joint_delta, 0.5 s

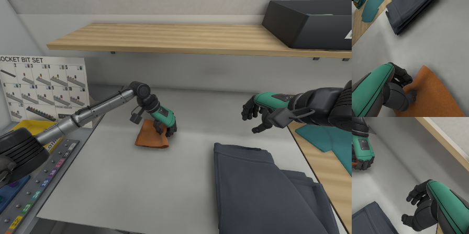R joints 80 76 -72 138 56 -60 48, 447 -163 985, 15 6 -99, 92 36 16, 30, tips 15 24 125, 21 69 125, 4 69 126, -13 70 121, -28 72 109. L joints 60 40 -60 90 79 -75 -50, 504 127 819, 4 21 -98, -2 98 21, 9, tips 17 -40 120, 21 -63 124, 4 -65 124, -12 -64 121, -28 -66 109. Torso joints 242. Base. Head 8 38. Camera 140 12 1296, 70 11 -71, 14 -99 -2

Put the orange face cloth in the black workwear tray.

R500499500499500499500501t500500500l500500500 L496510504501506499491491t500487496i499512496m500507499r500505500l501505500 B500500500 E500499
